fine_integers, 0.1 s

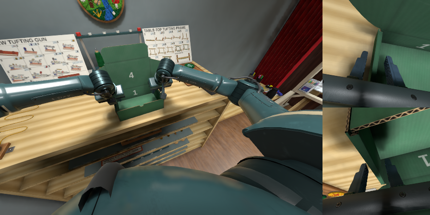R 576 -207 59, 53 0 -85, 3 100 2, 35. L 579 23 61, 55 -2 -83, -3 -100 1, 35. Base. Camera 104 -32 428, 65 -28 -71, -39 -92 0
57605,-20668,5862,481,25876,104,3525,57927,2302,6142,29953,-423,9010,3528,0,0,0

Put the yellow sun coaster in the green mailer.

55583,-20084,10627,388,27013,125,3525,57048,3898,11084,30252,-285,8015,3528,-2,-2,0
